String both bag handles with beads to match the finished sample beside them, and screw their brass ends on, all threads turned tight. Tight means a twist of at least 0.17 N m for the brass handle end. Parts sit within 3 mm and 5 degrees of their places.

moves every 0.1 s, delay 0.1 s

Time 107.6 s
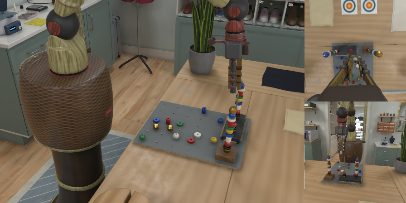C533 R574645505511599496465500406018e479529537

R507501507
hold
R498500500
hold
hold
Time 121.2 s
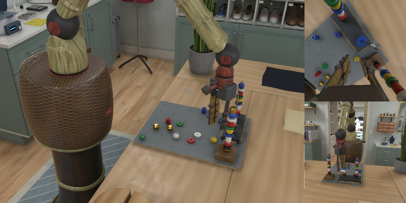C533 R563687503500600500563500422037e491547530

R494508493500478500500
R496505496500486500500
R498502498
hold
hold
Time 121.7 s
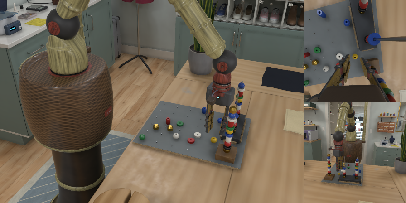C533 R560690500500600500586500449037e491549527

hold
hold
R499506500
R498512500
R498520500
R499524500
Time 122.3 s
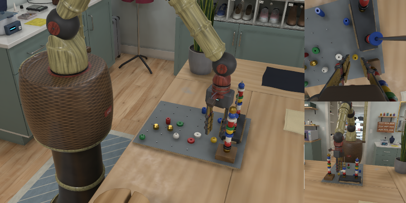C533 R560693500500600500586500449037e492550527

R499522500
R499515500500499499483
R499507500
hold
hold
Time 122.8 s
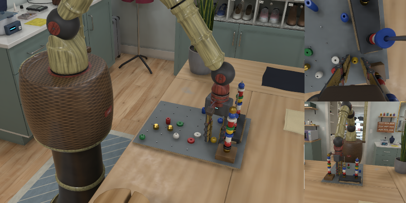C533 R560701499500600500586500449034e494555526

hold
R499501500
hold
R499501500500500500495
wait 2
R499495500500500500490
R499487500
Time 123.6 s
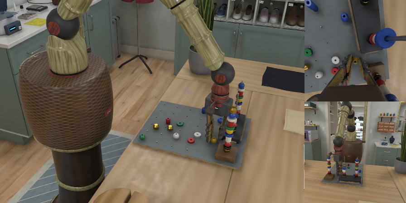C533 R560701500500600500586500449023e494556526

R499472500500501500500
R500462500500503500500
R502457501500511500500
R504459503500520501500
R507460504500529501500
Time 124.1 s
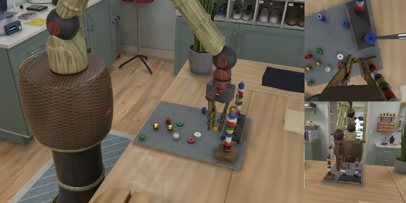C533 R561685500501600500580499441022e489546528

R509459504500536500500
R511457504500541500500
R510456505500542500500
R510456505500542500500
R509458506500542500500
